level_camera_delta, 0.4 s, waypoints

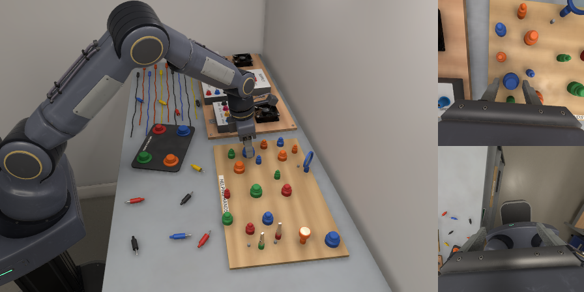R -434 347 240, 0 100 0, -90 0 -44, 110. L 66 634 743, 14 99 1, 10 0 -99, 50. Base. Camera 671, -2 64 76, 100 3 0

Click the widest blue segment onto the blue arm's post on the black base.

R500500500500500500500 L500500499500500500450 B500500500
